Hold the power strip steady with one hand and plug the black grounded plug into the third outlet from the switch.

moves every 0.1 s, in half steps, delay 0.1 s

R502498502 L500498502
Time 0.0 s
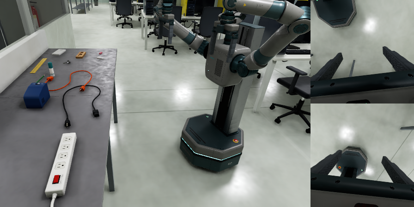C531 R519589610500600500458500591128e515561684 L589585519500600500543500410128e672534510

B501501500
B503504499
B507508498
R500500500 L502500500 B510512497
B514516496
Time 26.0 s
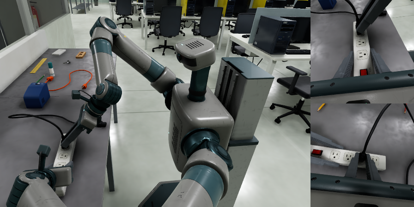C531 R419633398435575487481500598021e448549483 L423642379485557581598500518052e499583274

R507542503
R507542503 L500498502
R507536503
hold
hold
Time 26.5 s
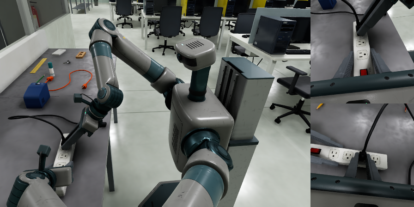C531 R420636398434574487481500598021e446550481 L423642379485557581598500518052e499584274

hold
hold
R503516504e496506503
R502506502
R502498502
R502492502501500494500
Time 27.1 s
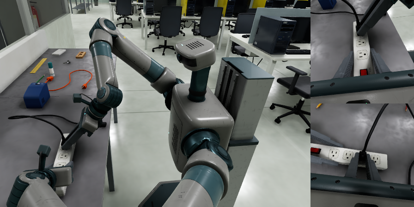C531 R420636398435575488481500598021e447550481 L423642379485557581598500518052e499584274

hold
R502492502
hold
hold
hold
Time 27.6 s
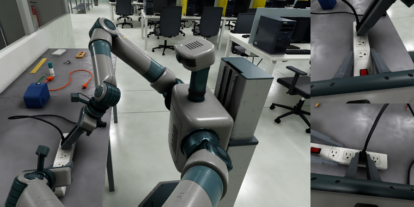C531 R420636398437577488481500598021e447550482 L423642379486557581598499518052e499584274

hold
R502494502498500500535 L500500502498500500532
hold
hold
hold
hold
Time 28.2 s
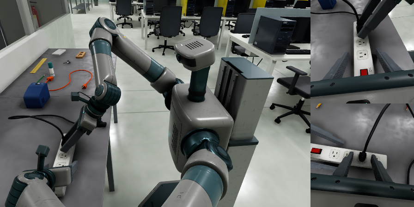C531 R420635398437576488481500598056e447549482 L423642379486557581598499518084e498584274

hold
hold
hold
hold
L503498505
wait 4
R513486505 L503482493
R524470507 L505464485
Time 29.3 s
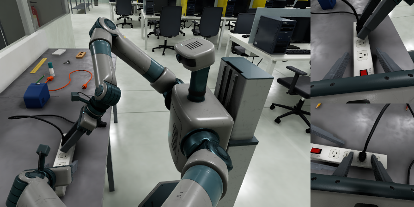C531 R420635398437576488481500598056e447550482 L423642379486557581598499518084e498583274

R539444510 L508438470
R548426512 L510420461
R547410511e546452523 L512408452
R539404510e546454525 L512406450
R528410508e540462524 L511416453
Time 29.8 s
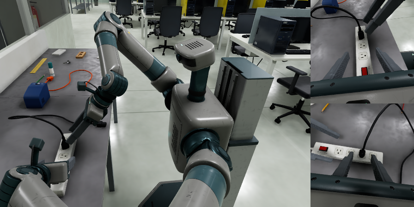C531 R427624399437576487481500598056e453543485 L424630373485557581598499518084e505580272

R520426506e531472520 L509430463
R511452504 L508456478
hold
hold
hold
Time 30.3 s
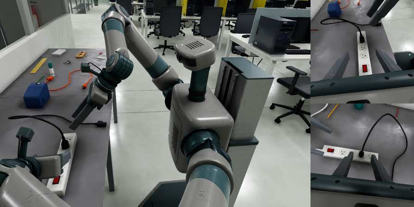C531 R431611400437576488481500598056e460537489 L426617365486557581598499518084e511577271

R502498502 L500498502
hold
hold
hold
hold
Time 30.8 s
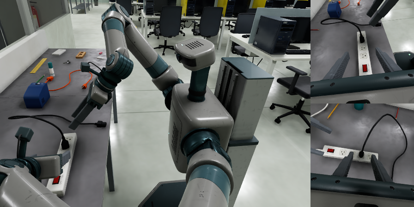C531 R431610400437576488481500598056e460537489 L426617365486557581598499518084e511577271

hold
hold
hold
hold
hold
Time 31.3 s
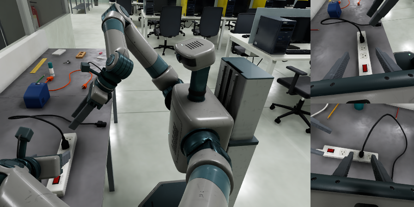C531 R431610400437576488481500598056e460537489 L426617365486557581598499518084e511577271

done
